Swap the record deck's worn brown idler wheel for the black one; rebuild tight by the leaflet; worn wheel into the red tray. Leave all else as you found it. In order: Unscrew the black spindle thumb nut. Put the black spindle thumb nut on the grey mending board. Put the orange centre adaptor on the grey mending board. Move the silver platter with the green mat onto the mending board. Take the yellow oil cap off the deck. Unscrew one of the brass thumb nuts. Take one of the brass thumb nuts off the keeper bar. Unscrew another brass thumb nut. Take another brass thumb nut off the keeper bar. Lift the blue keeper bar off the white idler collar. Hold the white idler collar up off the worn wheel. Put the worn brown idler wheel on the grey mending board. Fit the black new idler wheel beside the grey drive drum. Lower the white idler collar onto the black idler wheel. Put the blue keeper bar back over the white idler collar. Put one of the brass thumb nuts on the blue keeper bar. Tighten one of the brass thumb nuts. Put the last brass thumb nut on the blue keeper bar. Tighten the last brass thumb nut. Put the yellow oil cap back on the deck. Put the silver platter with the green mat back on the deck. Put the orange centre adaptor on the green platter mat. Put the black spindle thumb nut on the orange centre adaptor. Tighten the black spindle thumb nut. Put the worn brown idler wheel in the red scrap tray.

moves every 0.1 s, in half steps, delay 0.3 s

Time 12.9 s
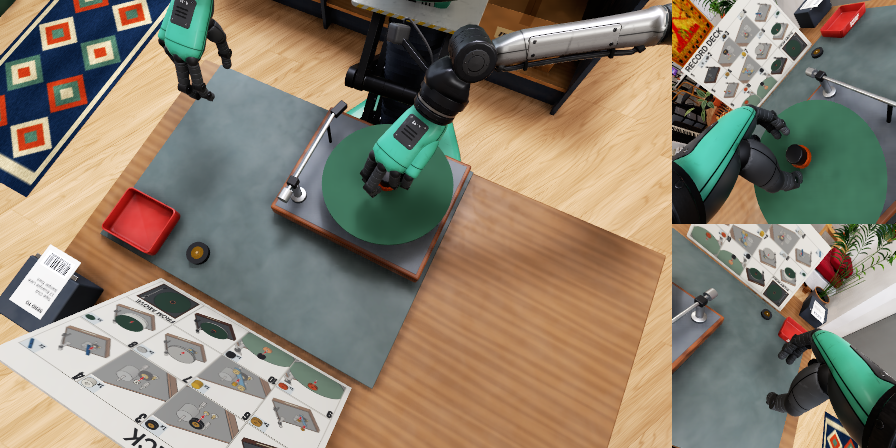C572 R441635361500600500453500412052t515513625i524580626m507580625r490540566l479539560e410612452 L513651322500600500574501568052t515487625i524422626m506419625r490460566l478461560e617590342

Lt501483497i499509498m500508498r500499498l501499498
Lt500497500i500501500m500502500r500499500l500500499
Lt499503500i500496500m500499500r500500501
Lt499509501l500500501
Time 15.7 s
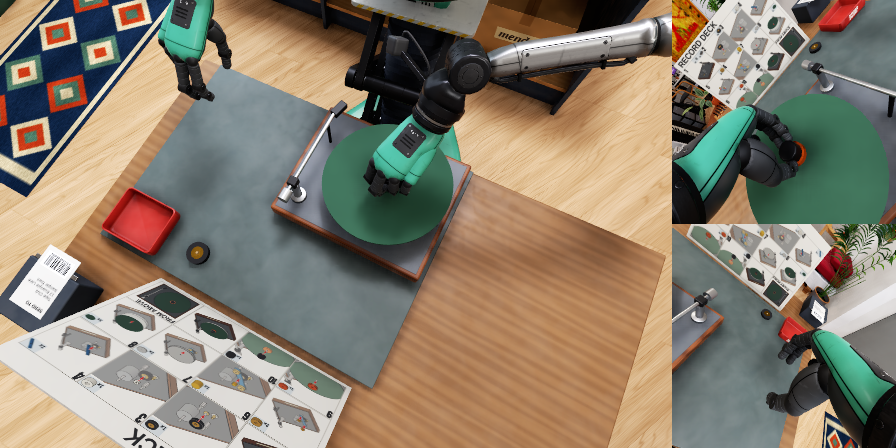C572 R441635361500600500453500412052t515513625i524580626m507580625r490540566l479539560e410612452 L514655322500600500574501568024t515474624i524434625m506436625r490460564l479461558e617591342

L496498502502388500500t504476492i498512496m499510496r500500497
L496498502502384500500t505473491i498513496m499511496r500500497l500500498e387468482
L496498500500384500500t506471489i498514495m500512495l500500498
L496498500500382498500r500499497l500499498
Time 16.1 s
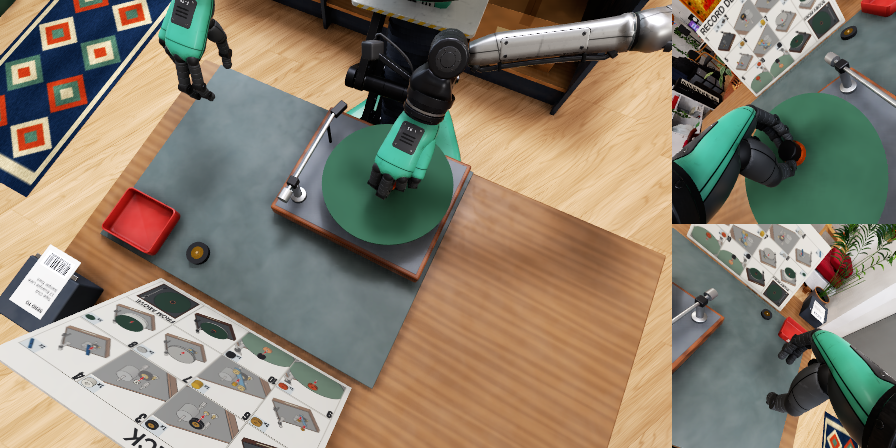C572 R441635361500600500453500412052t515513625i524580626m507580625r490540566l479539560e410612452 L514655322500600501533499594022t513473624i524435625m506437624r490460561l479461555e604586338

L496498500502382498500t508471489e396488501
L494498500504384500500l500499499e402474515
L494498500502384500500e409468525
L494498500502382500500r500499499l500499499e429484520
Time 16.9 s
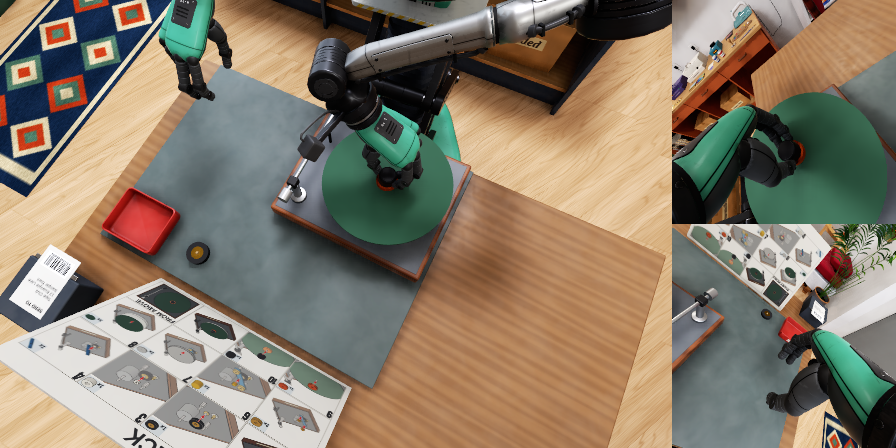C572 R441635361500600500453500412052t515513625i524580626m507580625r490540566l479539560e410612452 L514655323500600500403500525022t513472624i524434625m506437624r490459557l478459551e567581340

L500498496502382504500
L502498496502382504500
L502498496500382504500
L502498496500382502500
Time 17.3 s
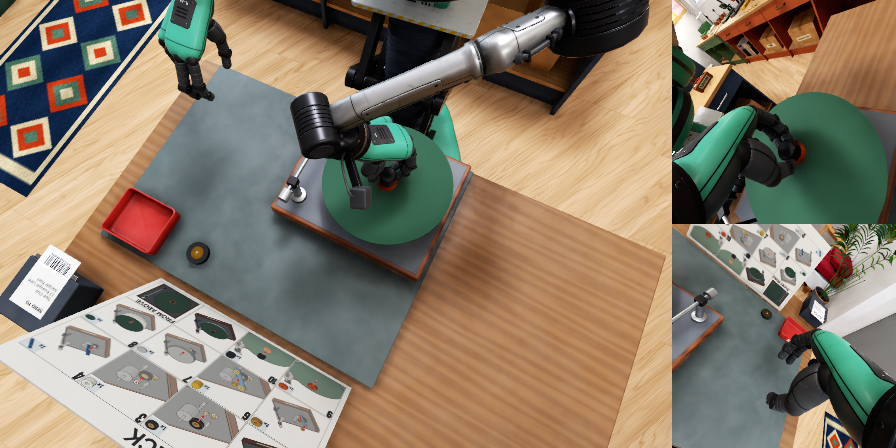C572 R441635361500600500452500412052t515513625i524580626m507580625r490540566l479539560e410613452 L513654323501600500416501446022t514472624i524434625m506437624r490457556l478459551e566586338

L502498498502384504500
L504496498502384504500
L504496498500382504500
L504496498500382502500t507471489
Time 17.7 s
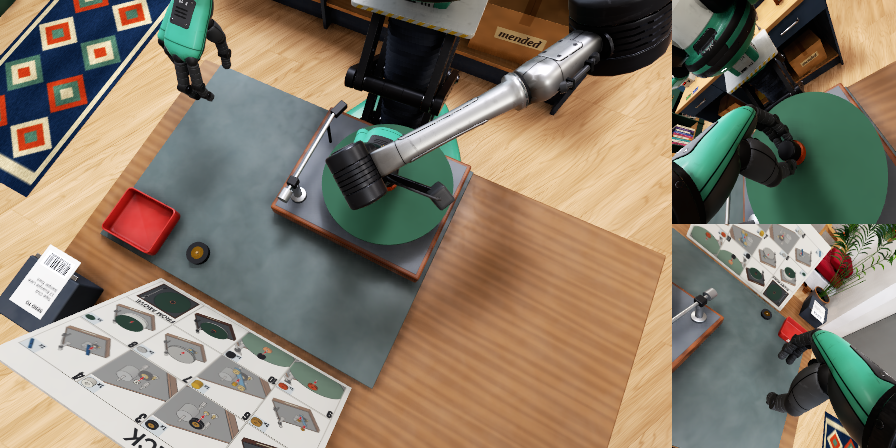C572 R441635361500600500453500412052t515513625i524580626m507580625r490540566l479539560e410613452 L513655322501600499483500402022t514472624i524435625m506437624r490457556l478459551e578588335

L504496500500382502500
L504496500500382504500e605492529
L502496500500382504500e593490533
L500494502500404504500
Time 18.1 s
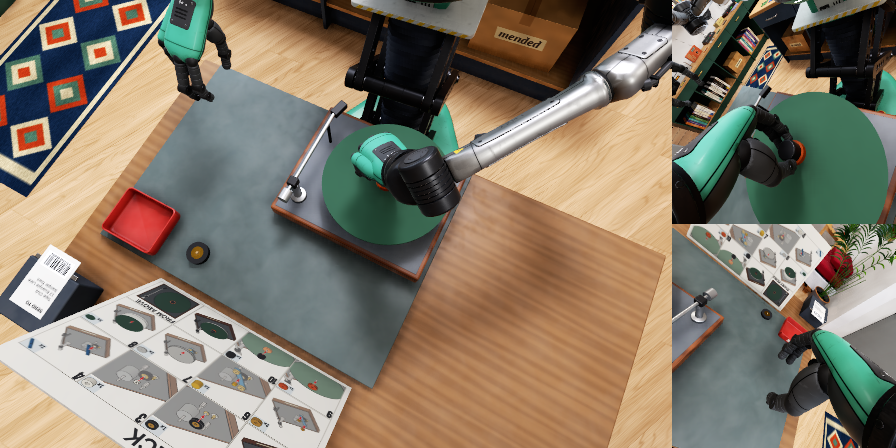C572 R441635361500600500453500412052t515513625i524580626m507580625r490540566l479539560e410613452 L513655322502600500560499420022t514472624i524435625m506437624r490457556l478459551e599584338

L500494504500448504500
hold
hold
hold
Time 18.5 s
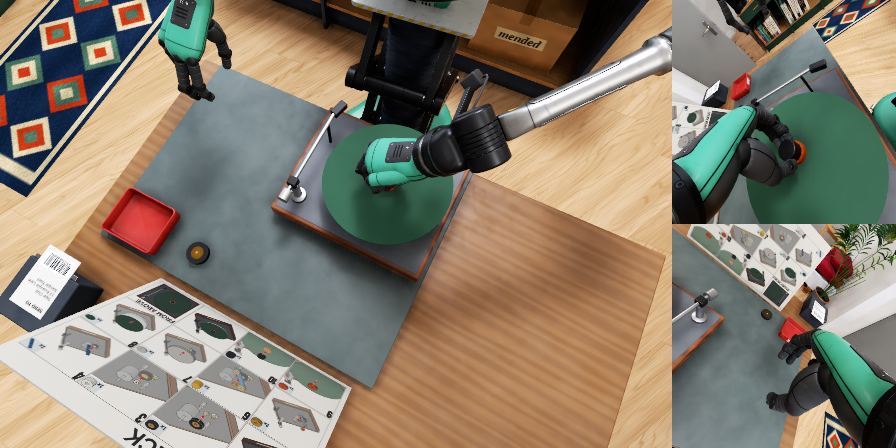C572 R441635361500600500453500412052t515513625i524580626m507580625r490540566l479539560e410612452 L513655322501600500598499481022t515472624i524434625m506437624r490457556l478459551e611581343

Lt504483496i498509498m500506498
L498496504500504500500t500498500i500501500m500501500e504512496
L498496504500514500500t500501500i500499500m500499500e504526490
L500496502500528500500t500501500i500498500m500498500
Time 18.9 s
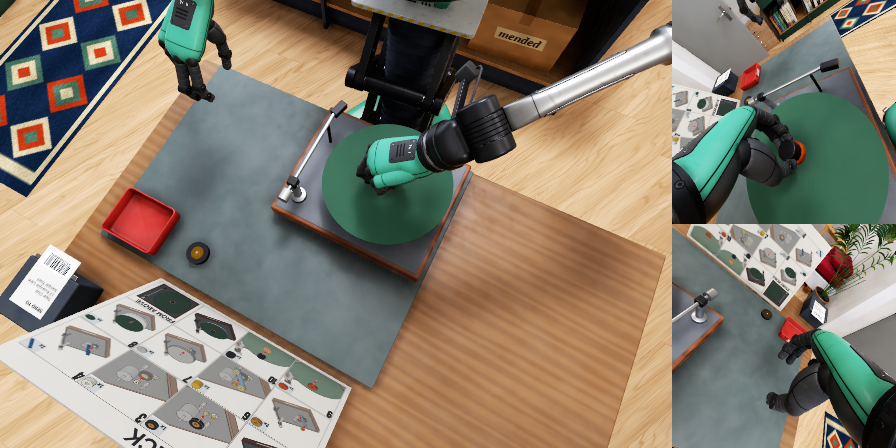C572 R441635360500600500453500412052t515513625i524580626m507580625r490540566l479539560e410612452 L513655322500600500599500483022t515473624i524434625m506437625r490457556l478459551e612581343

L502498502498548500500t501501499i500498499m500498499
L500498500498568500500t500501499i500498499m500498499
L500500500500590498500t500507500i500492500m500491500r500501502l500501502
L500500500500608498500t500506500m501490500r500502506l500501503
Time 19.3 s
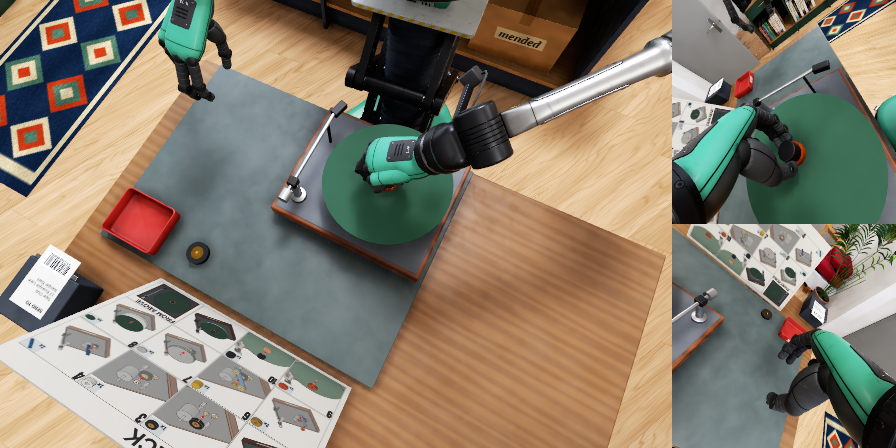C572 R441635361500600500453500412052t515513625i524580626m507580625r490540566l479539560e410613452 L513654322500600500595500469027t514476624i524432625m506435625r490457556l478459551e612585342

L500502500500614500500t500504501i500496501m501493501r500501505l501503504
L500502502498616500500m500499500l501501505
L498500502498616498500t500499500i500501500r500500502e392498493
L498500502498616498500m500501500r500500502l500500503
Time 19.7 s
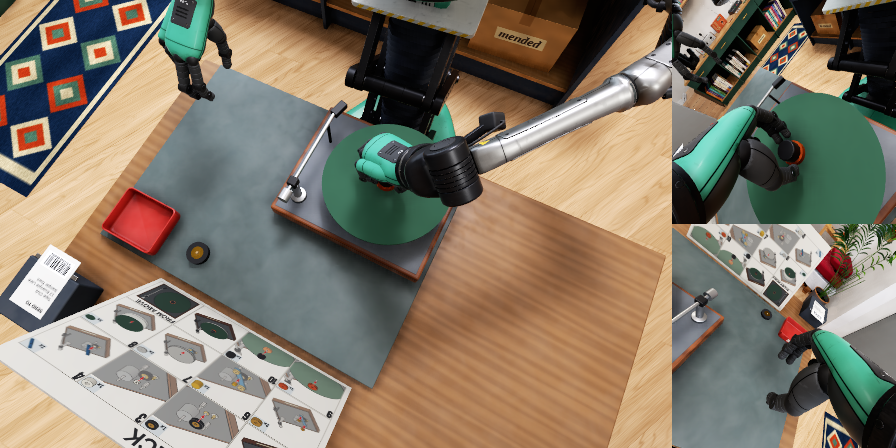C572 R441635361500600500453500412052t515513625i524580626m507580625r490540566l479539560e410613452 L513654322500600500547500412042t515482624i524425625m506425625r490459561l478460554e596592334

L500500502498616498500r500500502
L500502500498616498500r500500502l500500502
L500498500496616498500r500500502e437472518
L500498500496616498500e445450526
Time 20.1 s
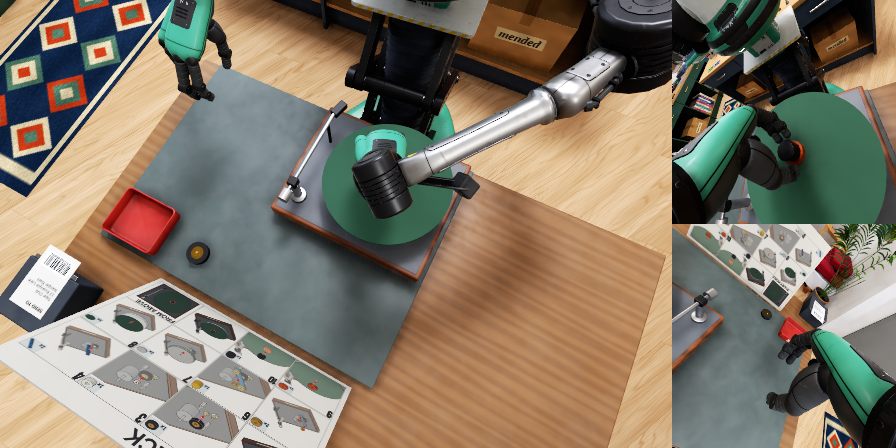C572 R441635361500600500453500412052t515513625i524580626m507580625r490540566l479539560e410613452 L513654322499600500466500406040t515481624i524426625m506426625r490459563l478461558e576593334

L500498500496616498500r500501501
L500500500496616498500
L500500498496618498500r500501501
L500498498496618500500
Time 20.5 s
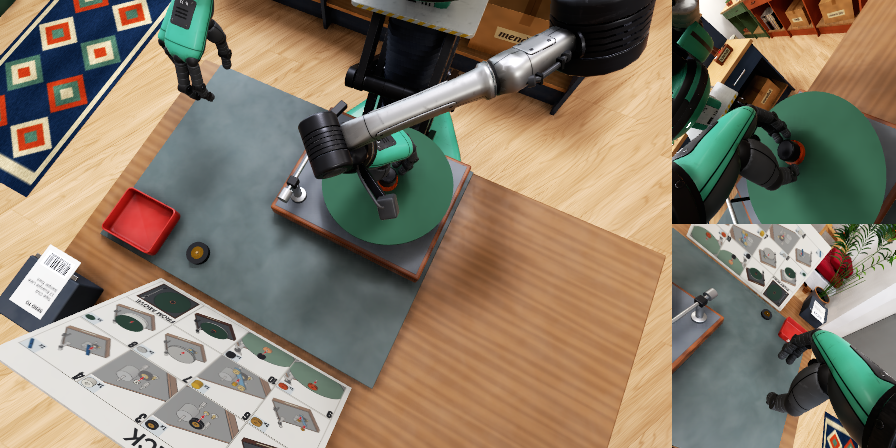C572 R441635361500600500453500412052t515513625i524580626m507580625r490540566l479539560e410612452 L513654322499600501408499461040t515481624i524426625m506426625r490459565l478461560e566587337

L500498500496616500500
L500498500496616500500
L500498500496616500500
L500498500498616500500
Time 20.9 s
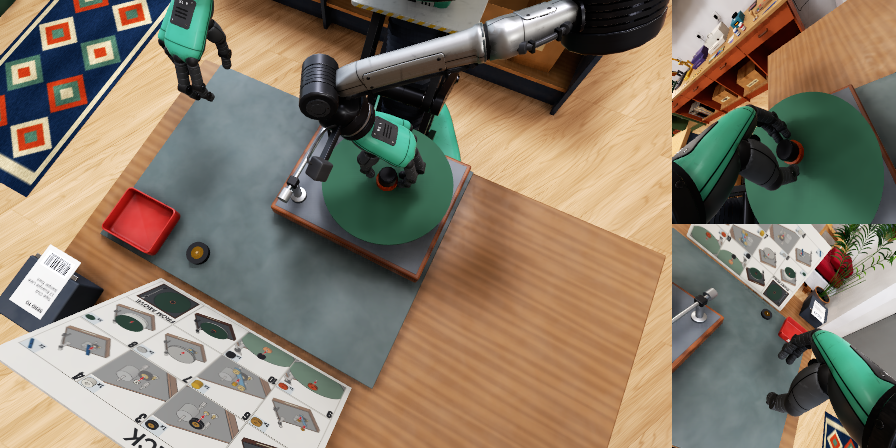C572 R441635361500600500453500412052t515513625i524580626m507580625r490540566l479539560e410612452 L513654322500600501409499542040t515481624i524426625m506426625r490460566l478461560e571581338

L502498500498614500500e592488505
L502498500498614500500
L502498500498616500500
L502498500498616502500
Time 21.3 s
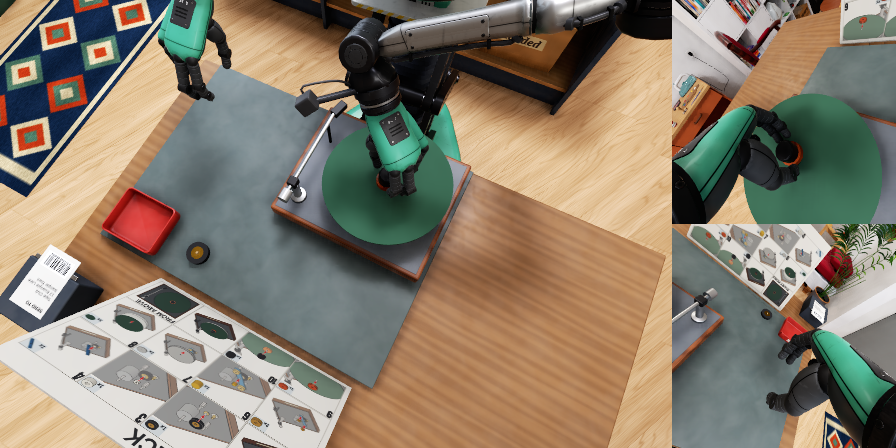C572 R441635361500600500453500412052t515513625i524580626m507580625r490540566l479539560e410612452 L513654322500600501469499595040t515481624i524426625m506426625r490460566l478461560e586578339

L502498500498614502500e607532519
L502500500498606502500
L500498498498570502500
L502500498500528502500
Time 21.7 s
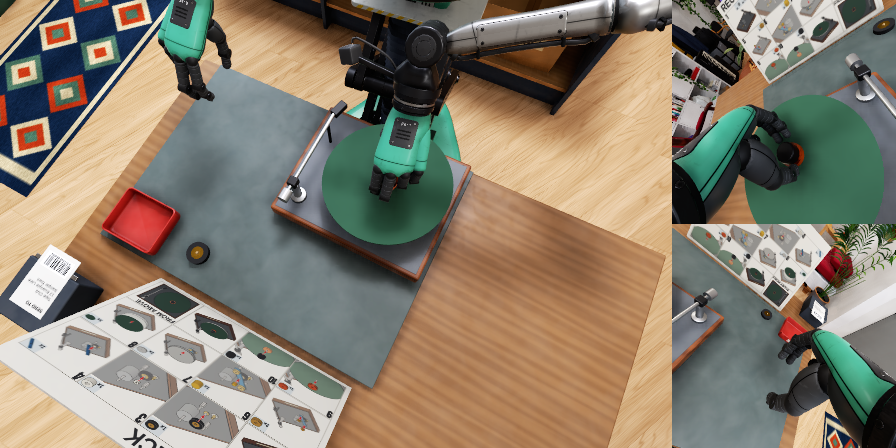C572 R441635361500600500453500412052t515513625i524580626m507580625r490540566l479539560e410613452 L513654322501600500540499592040t515481624i524426625m506426625r490460566l478461560e603581340

hold
hold
L500500500
hold
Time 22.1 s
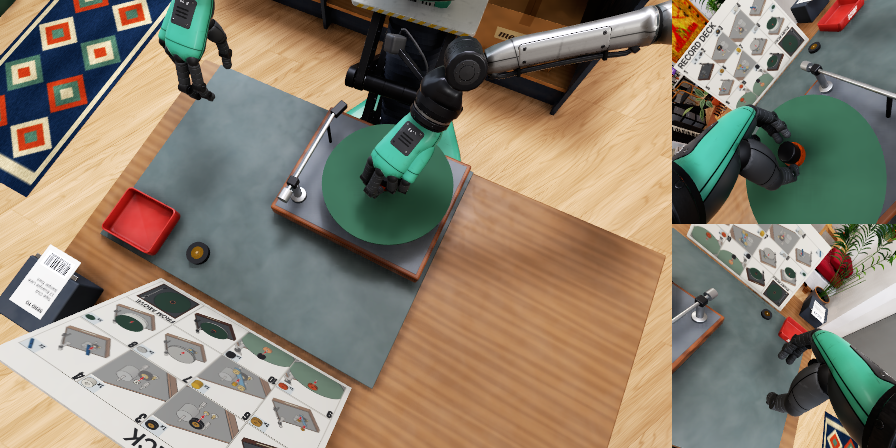C572 R441635361500600500453500412052t515513625i524580626m507580625r490540566l479539560e410612452 L513654322500600499574500567040t515481624i524426625m506426625r490460566l478461560e615586343

L500502500
hold
hold
L500500502
hold
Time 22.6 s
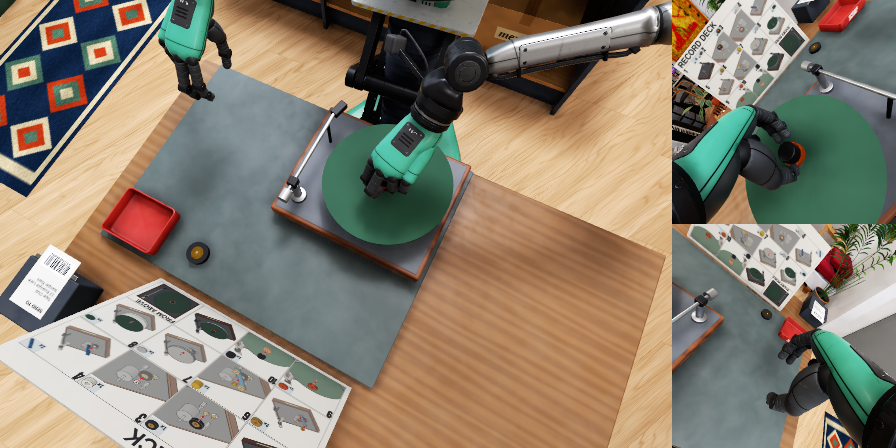C572 R441635361500600500453500412052t515513625i524580626m507580625r490540566l479539560e410612452 L513654322500600500573500568040t515481624i524426625m506426625r490460566l478461560e615586343

hold
Lt500496500i500504500m500505500
L500498500502498500500
L500498500502494500500t500496500i500504500m500505500
L500498500500490500500t500496500i500504500m500505500
L502498500500486500500i500504500m500505500
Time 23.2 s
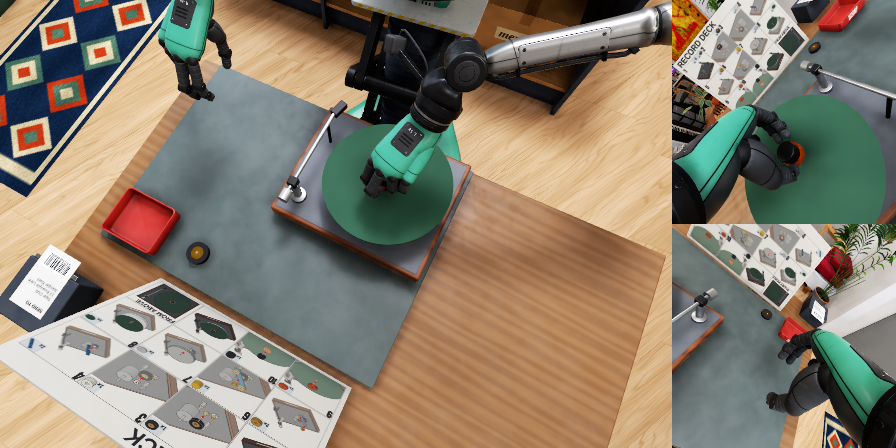C572 R441635361500600500453500412052t515513625i524580626m507580625r490540566l479539560e410612452 L513655322500600500573500568036t515479624i524428625m506428625r490460566l478461560e615586343

L502498500500482500500t500501500i500504500m500505500
L500498500500474500500i500504500m500500499
L500500500500464500500i500504500m500499500
L500500502502450500500t501493499i499502500m500504499r500500499l501500499e458476493
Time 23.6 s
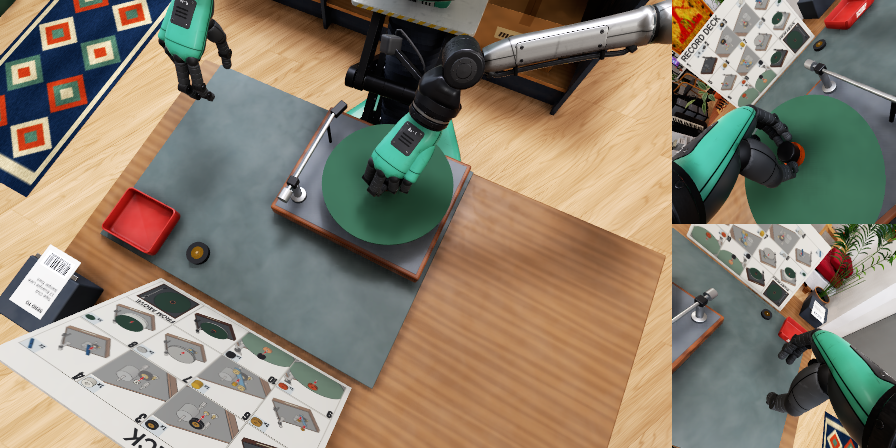C572 R441635361500600500453500412052t515513625i524580626m507580625r490540566l479539560e410612452 L513654322500600501568500574028t515476624i524433625m506433625r490460566l478461560e614585342

L500498502502436500500t501487497i499504498m500507498r500500497l501500497
L500498502502416498500t501486497m500508497
L500498502502398500500t501489498m499507498r500500497l501500497
L500498502500388500500t501489498i499505499r500500497l501500498
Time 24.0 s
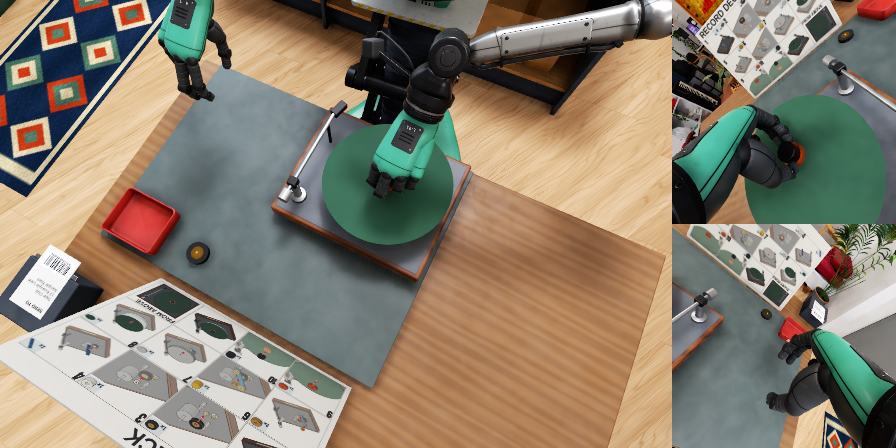C572 R441635361500600500453500412052t515513625i524580626m507580625r490540566l479539560e410612452 L513654322500600501543499590026t515475624i524435626m506434625r490460566l479461559e606581341

L500498502502386500500t501488497i499506499m499508497l501500498e390492495
L500500502502386498500t501486496i499507498m500509496r500500497l500500498
L500500502502386500500t501485496l500500498
L500500502502388500500m500509497r500499497l500500498e422502508
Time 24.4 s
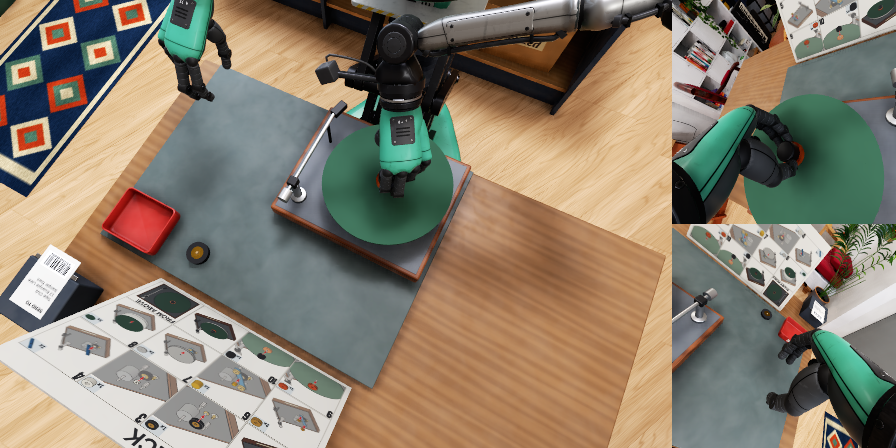C572 R441635361500600500453500412052t515513625i524580626m507580625r490540566l479539560e410612452 L513654322499600500473499596025t515474624i524434625m506434626r490460562l479461556e586578338

L500498502502388500500l500499498
L500498502502386500500e450512506
L500500502502386502500r500499498l500499499
L500500502502388502500
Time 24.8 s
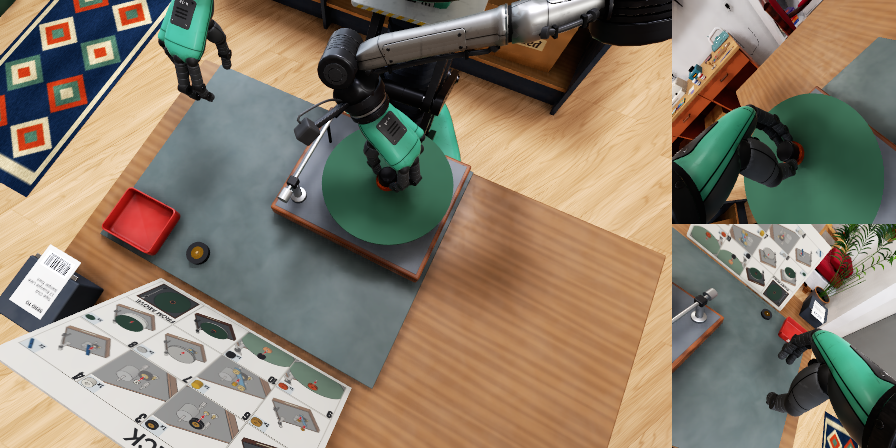C572 R441635360500600500453500412052t515513625i524580626m507580625r490540566l479539560e410612452 L513654322499600500416499555024t515473624i524435625m506434625r490460559l479461553e573579339

L500500502502388502500
L500500502502386502500t500485496r499498499l500499499
L500500502502386500500e528514489
L500498502502388502500
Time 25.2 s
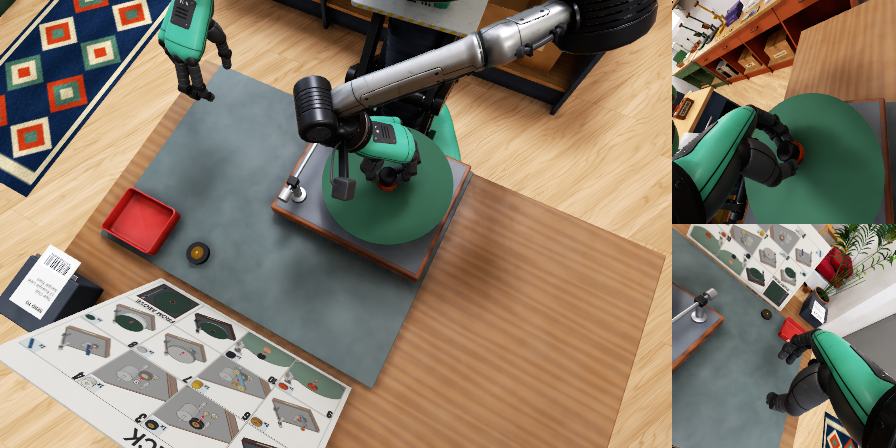C572 R441635361500600500453500412052t515513625i524580626m507580625r490540566l479539560e410612452 L513654322500600499405499468024t516473624i524435625m506434625r490459557l478459552e566585338

L500498500500388502500
L500498500502386502500t499488497i499505499m500508497
L500498500502386502500t498490498i499503500m500506498
L500498500502386502500t499489497i499504499m500507497
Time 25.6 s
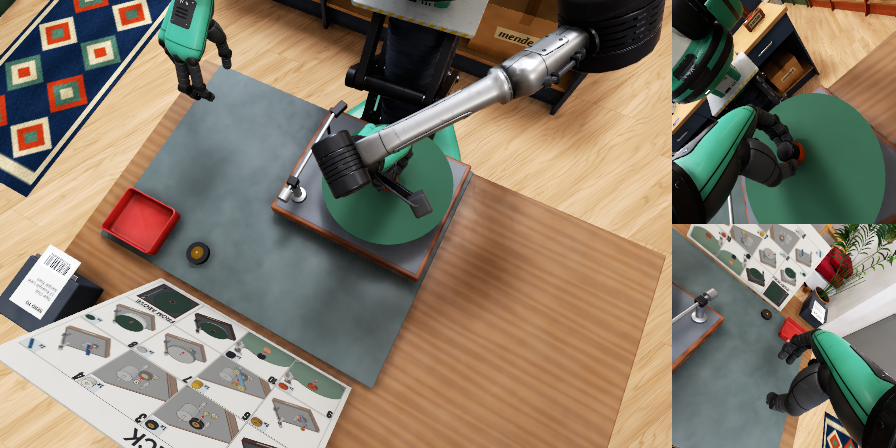C572 R441635361500600500453500412052t515513625i524580626m507580625r490540566l479539560e410612452 L513654322500600499449500414024t516473624i524435625m506435625r490457556l478458551e570587336

L500498500500388502500t499490498m499507498
L500498498500388502500t500488497
L500498498500386502500t500487496i499505499m499508497e597492525
L500498496502386502500t500485496i499506499m500509497e595500529
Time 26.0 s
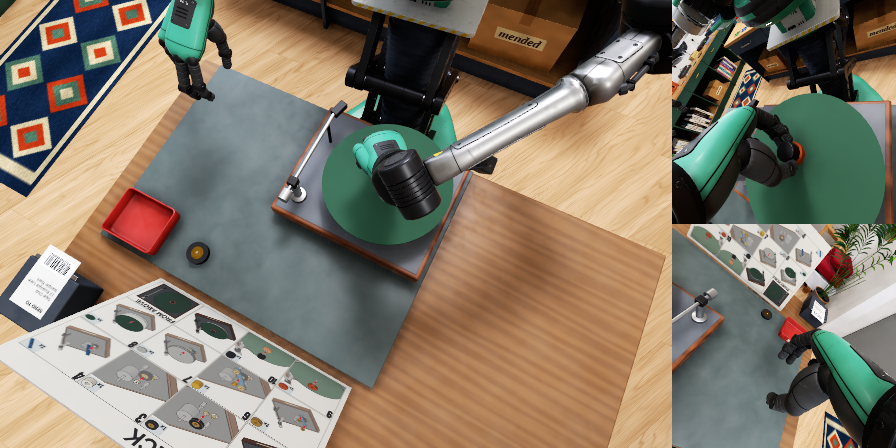C572 R441635361500600500453500412052t515513625i524580626m507580625r490540566l479539560e410612452 L513654323501600500538499407024t514474624i524435625m507434625r490457556l478458551e593586336

L498496498502394502500
L498496498500432504500
Lm499510496
L498496498500494500500
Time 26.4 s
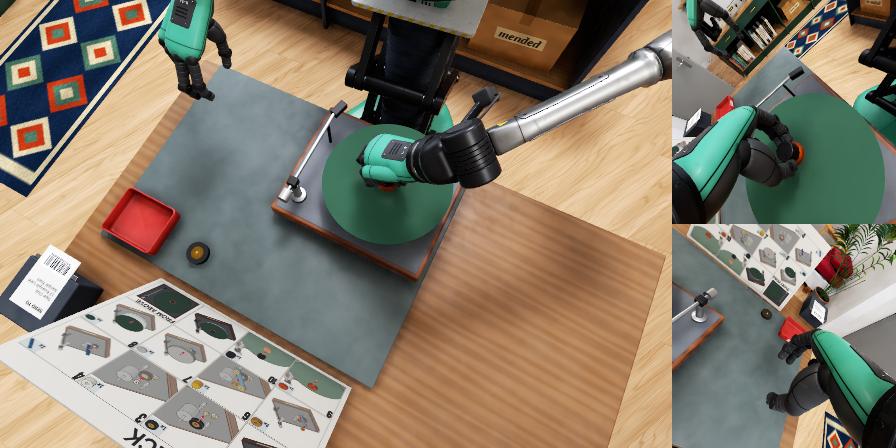C572 R441635361500600500453500412052t515513625i524580626m507580625r490540566l479539560e410613452 L514654323501600500589499454024t514473624i524435625m506434625r490457556l478458551e608584340

Lt501487497i499505499m499509497
Lt501485496i499506498
L500496498498502500500t500488497i499504498m500507497
L500498498498504500500t500496499i500501499m500502499
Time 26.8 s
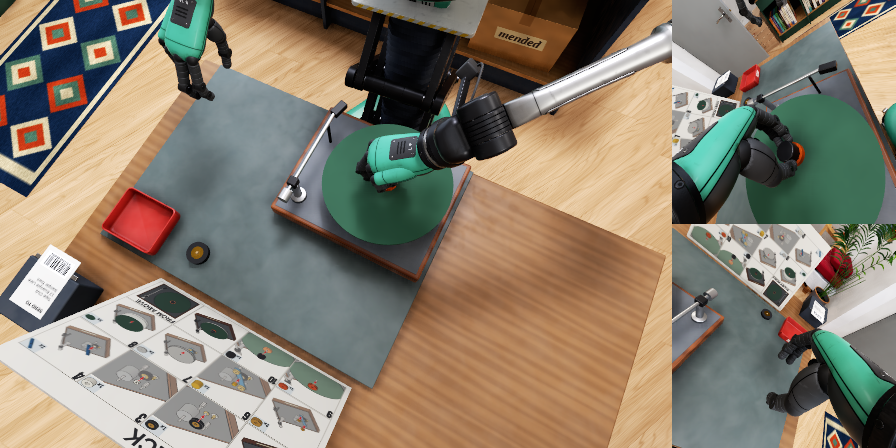C572 R441635361500600500453500412052t515513625i524580626m507580625r490540566l479539560e410612452 L513654323500600501599500483024t514474624i524436625m506435625r490457556l478458551e612581343

L500498498500506500500t500501500i500499500m500499500
L500498498500514500500m500499500
L500498498500528500500t499502500i500498500m500498500
L500498498500548498500t499502500i500498500m500498500
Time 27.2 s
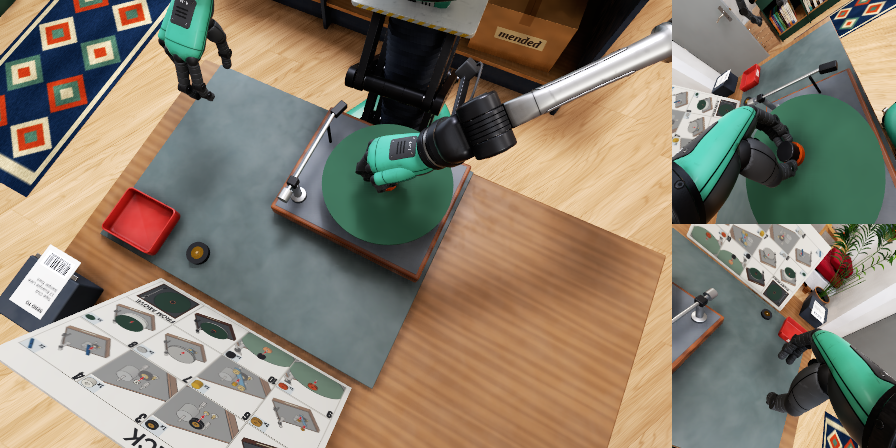C572 R441635361500600500453500412052t515513625i524580626m507580625r490540566l479539560e410612452 L513654323500600500598500483025t515474624i524435625m506434625r490457556l478458551e612581343

L500500500498568498500t499505500i500493500m500493500r500501501l500501501
L500502500498592498500t500505500i500492500r500501502
L502502500500608498500t501503500i500494500r500502506l501502505
L500502502500614498500t501501500i500499500r500501504l501501503
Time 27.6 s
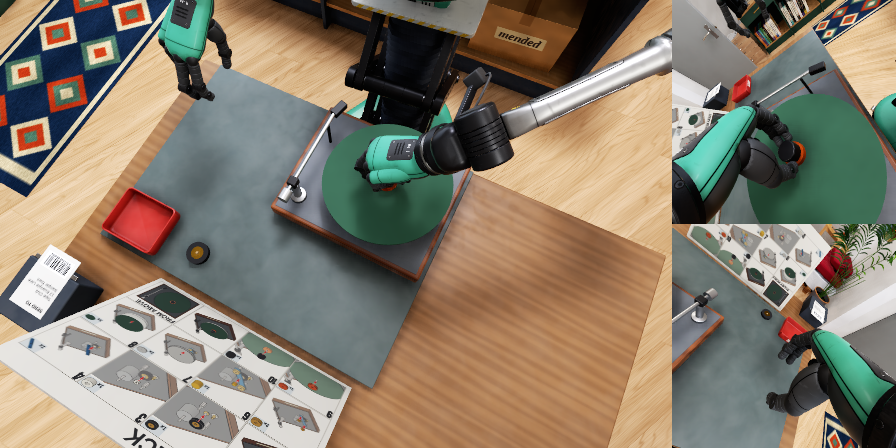C572 R441635361500600500453500412052t515513625i524580626m507580625r490540566l479539560e410612452 L513654322501600500591499458031t514477624i524431625m506431626r490457556l478458551e608586339

L498502502500616498500l501501505
L498500502498616498500r501502503l501500504
L500500502498616498500r501502503
L500500502498616498500r500501503l500500502e414498507
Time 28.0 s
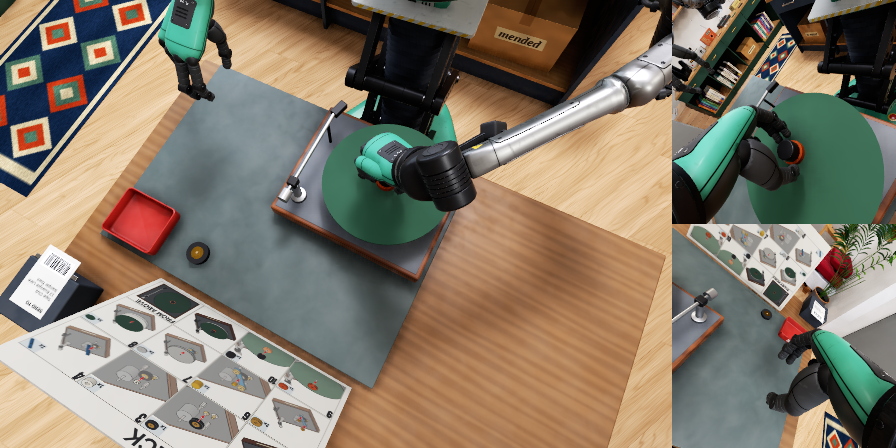C572 R441635361500600500453500412052t515513625i524580626m507580625r490540566l479539560e410612452 L513654322500600499537499407040t515481624i524425625m506426626r490459561l478460555e590592334

L500500502498616496500
L500500502496618496500r500499501e435472518
L498498502496618498500r500499501e451452526
L500498502496616498500r500499501e467444527
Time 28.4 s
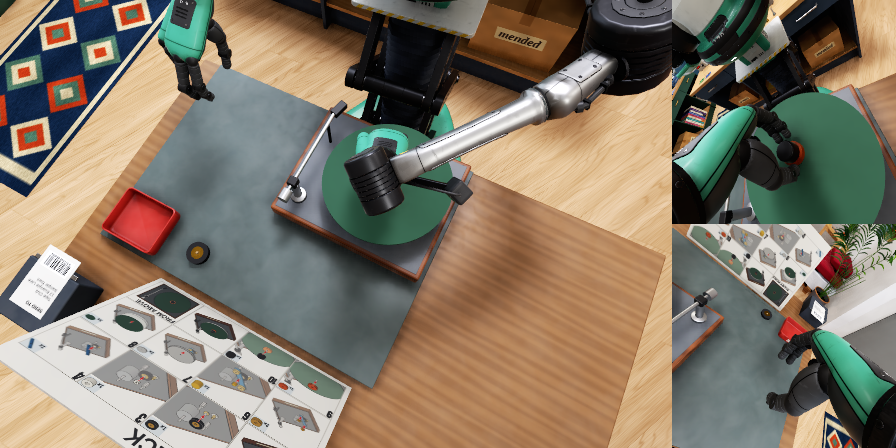C572 R441635361500600500453500412052t515513625i524580626m507580625r490540566l479539560e410613452 L513654322499600500457499410040t515481624i524426625m506426626r490461564l479461559e573593334

L502498500496616498500
L502498500496616498500r500500501
L500498498498616498500
L500498500498616498500e534468507
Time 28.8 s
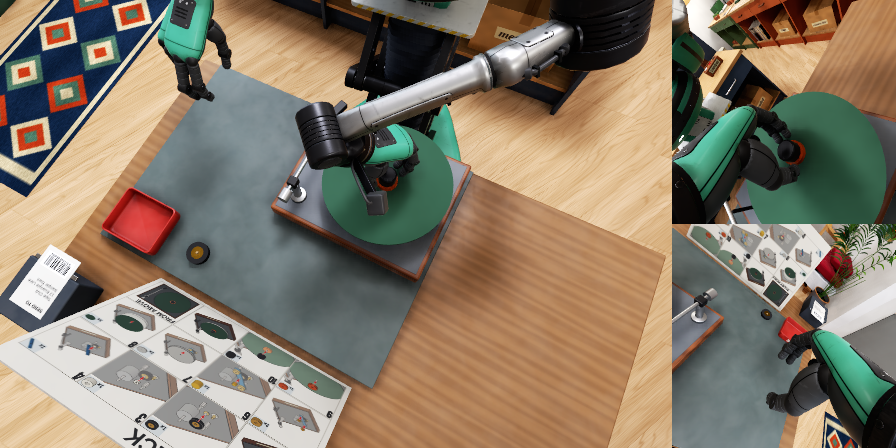C572 R441635361500600500453500412052t515513625i524580626m507580625r490540566l479539560e410612452 L513654323499600500408499461040t515481624i524426625m506426626r490460565l478461559e566586338

L498498500498616500500
L500498502496616500500
L500498500498616500500
L502498500498616500500
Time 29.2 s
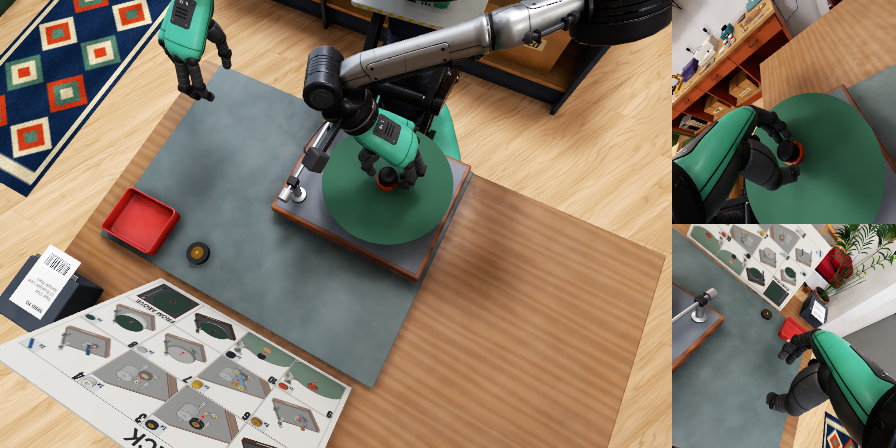C572 R441635361500600500453500412052t515513625i524580626m507580625r490540566l479539560e410613452 L513654322500600501414499551040t515481624i524426625m506426626r490460566l478461559e573578339

L502498500498616500500
L502498500498616500500
L502500500498614500500
L502500500498612502500e607538517
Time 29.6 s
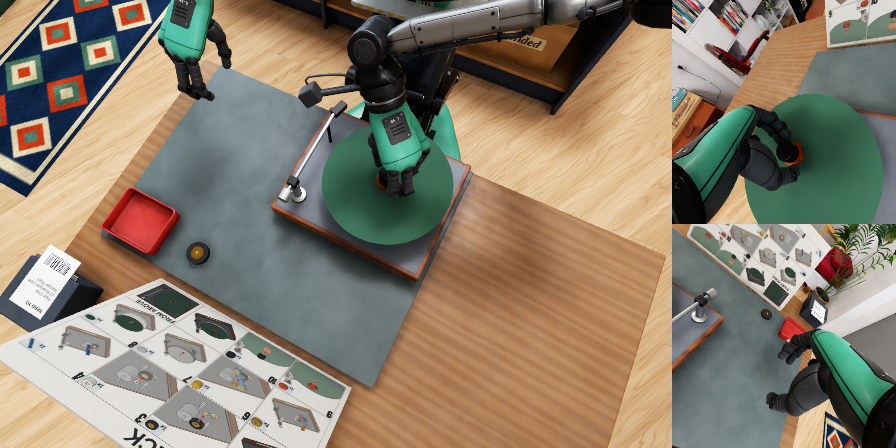C572 R441635361500600500453500412052t515513625i524580626m507580625r490540566l479539560e410613452 L513654322500600501480499598040t515481624i524426625m506426626r490460566l478461559e592577340

L502498498500606502500
L502498498500570502500
L500498496500528504500
L500500498500506502500
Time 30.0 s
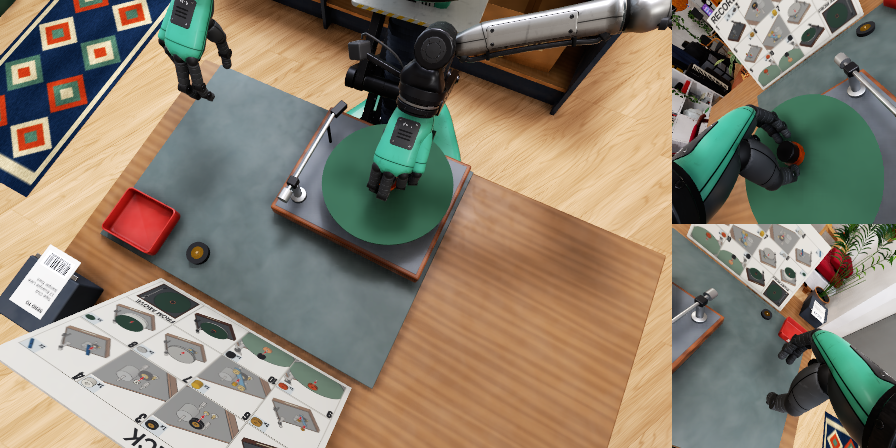C572 R441635361500600500453500412052t515513625i524580626m507580625r490540566l479539560e410612452 L513654323501600500558499582040t515481624i524426625m506426626r490460566l478461559e613584342

hold
hold
L500500500502496500500t500498500i500502500m500503500
L500500502502494500500t500495500i500505500m500505500
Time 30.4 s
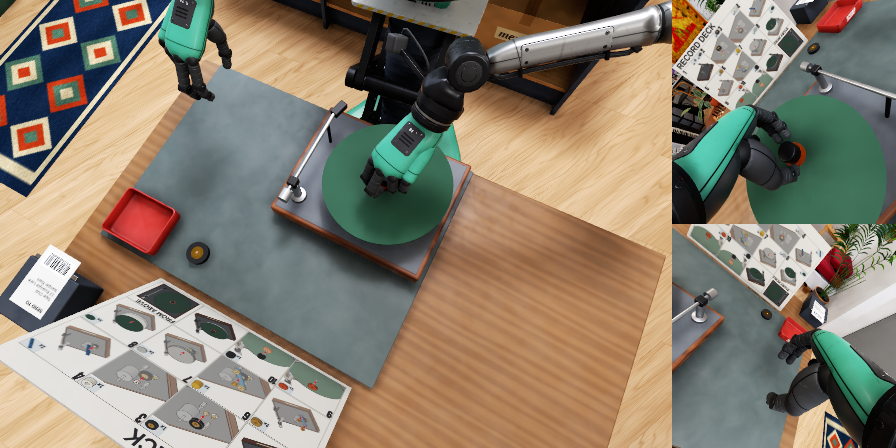C572 R441635361500600500453500412052t515513625i524580626m507580625r490540566l479539560e410612452 L513654322500600500575500567040t515481624i524426625m506426626r490460566l478461559e616586343

L500500502500492502500m500505500
L500500500500490502500t500496500i500504500m500505500
L500500500500486500500t500496500i500504500m500505500
L500498500500482500500i500504500m500505500
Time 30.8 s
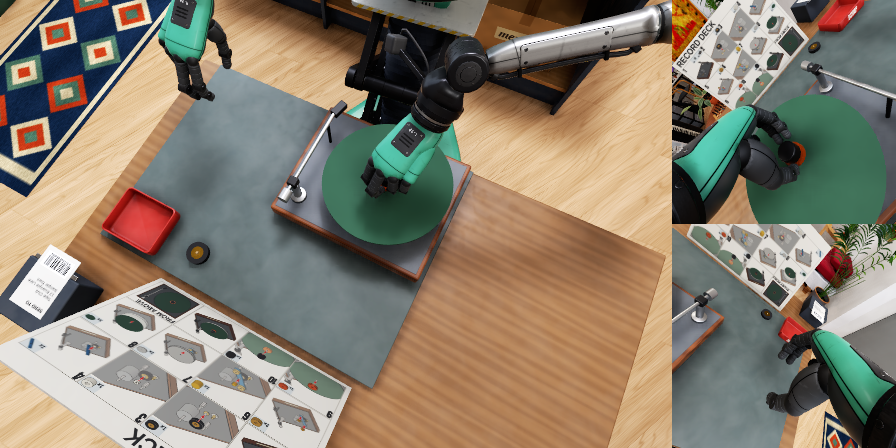C572 R441635361500600500453500412052t515513625i524580626m507580625r490540566l479539560e410612452 L513654322500600501573499569034t515478624i524429625m506429626r490460566l478461559e615585343

L498498502500472500500t500501500i500504500m500501499e480484497
L498500502500464500500t500497500i500501500m500502499
L500500502502450500500t501490498i499503499m500505498r500500498l501500499
L500500502502436500500t502483496i499505498m500508497r500500497l501500497
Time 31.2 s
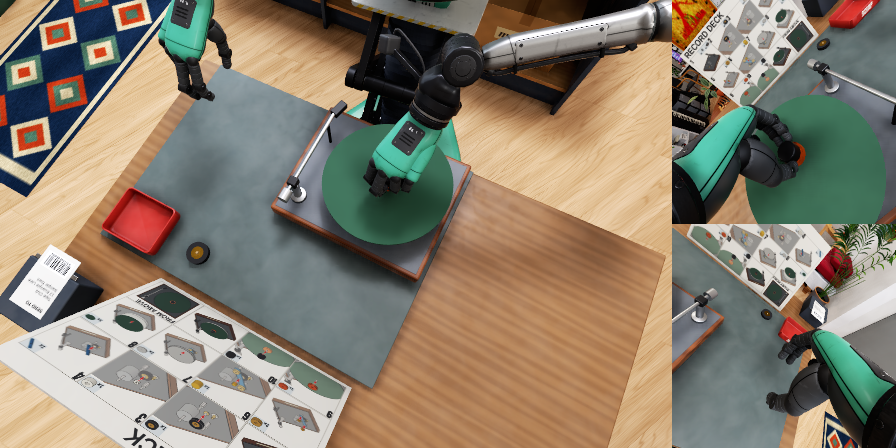C572 R441635361500600500453500412052t515513625i524580626m507580625r490540566l479539560e410612452 L513654322499600501566500575028t515476624i524433625m506433626r490460566l478461559e614585343

L500500500502414500500t503483496i499507498m500510497r500500497e416468489
L498500500502396500500t503483496i499508498m500511497r500500497l501500497
L498498500502388498500m500510497r500500497
L498500502502386498500t502483495r500500497l500500498
